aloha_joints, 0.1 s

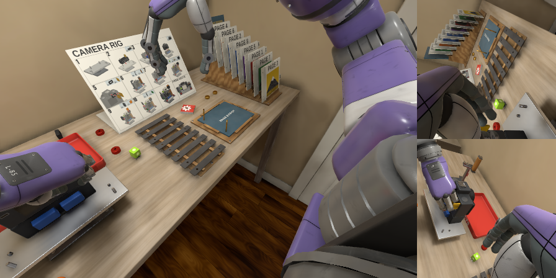R joints 123 81 -49 120 111 -90 6, 389 -271 320, 0 0 -100, 76 65 0, 59, tips 15 9 124, 21 84 125, 4 84 125, -13 84 121. L joints 130 37 -96 129 57 -48 7, 459 -41 164, 55 -3 -83, 0 100 -4, 14, tips 15 -32 124, 23 -61 126, 6 -61 125, -10 -40 66. Torso joints 370. Base. Head -50 43. Camera 157 -64 434, 47 -56 -68, -77 -64 0
[2.270, 0.646, -1.676, 2.249, 1.003, -0.837, 0.121, 0.14, 0.015, -0.032, 0.124, 0.023, -0.061, 0.126, 0.006, -0.061, 0.125, -0.010, -0.040, 0.066, 2.155, 1.411, -0.861, 2.087, 1.940, -1.564, 0.099, 0.62, 0.015, 0.009, 0.124, 0.021, 0.084, 0.125, 0.004, 0.084, 0.125, -0.013, 0.084, 0.121, 0.370, 0.000, 0.000, 0.000, -0.877, 0.750]

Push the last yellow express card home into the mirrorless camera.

[2.274, 0.644, -1.677, 2.218, 1.025, -0.822, 0.091, 0.15, 0.014, -0.032, 0.124, 0.023, -0.061, 0.126, 0.006, -0.062, 0.126, -0.010, -0.040, 0.066, 2.156, 1.407, -0.861, 2.084, 1.938, -1.567, 0.098, 0.61, 0.015, 0.010, 0.124, 0.021, 0.083, 0.125, 0.004, 0.083, 0.125, -0.013, 0.083, 0.121, 0.369, 0.000, 0.000, 0.000, -0.877, 0.750]
